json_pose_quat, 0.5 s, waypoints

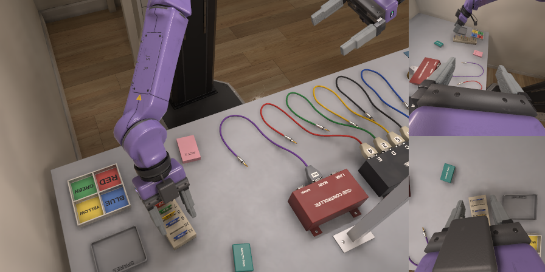R 688 -420 109, 51 4 -86, 8 -100 0, 60. L 544 32 321, -6 -87 -48, -100 4 5, 94. Camera 941 -494 780, -50 28 -82, 47 88 1
{"right": {"position": [0.688, -0.420, 0.109], "rotation": [0.012, -0.964, -0.037, -0.263], "gripper": 0.060}, "left": {"position": [0.544, 0.032, 0.321], "rotation": [0.380, 0.605, -0.612, 0.338], "gripper": 0.094}}

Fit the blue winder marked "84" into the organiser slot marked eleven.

{"right": {"position": [0.655, -0.423, 0.162], "rotation": [0.013, -0.965, -0.036, -0.261]}, "left": {"position": [0.543, 0.032, 0.321], "rotation": [0.379, 0.606, -0.612, 0.339]}}
